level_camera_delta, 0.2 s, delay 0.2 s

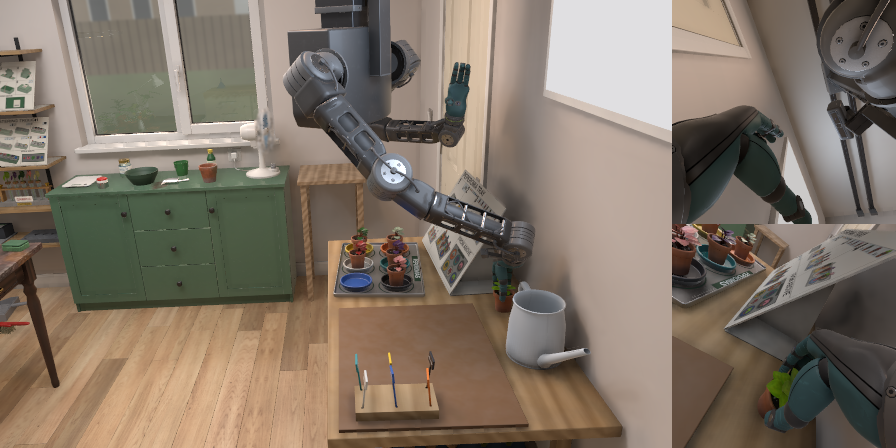R 422 724 1337, 1 100 0, 10 0 100, 52, tips 15 12 125, 21 77 126, 4 80 126, -13 76 122. L 351 206 1694, -18 -42 -89, -26 89 -37, 96, tips 15 12 123, 21 -106 124, 4 -106 125, -13 -107 122. Base. Camera 1688, -2 36 93, 100 4 0

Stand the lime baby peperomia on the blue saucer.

R500500500500500500483t500510499i500497499m500496499r500500500 B500500500
